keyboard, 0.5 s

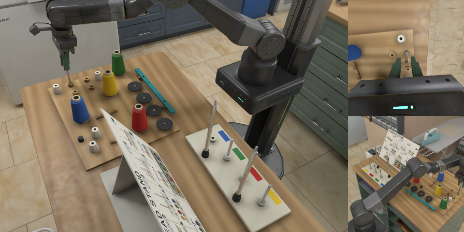R -380 651 887, -12 99 -8, -52 0 85, 24. Base. Camera 764, 3 72 70, 100 -4 0

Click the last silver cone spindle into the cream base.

> f22
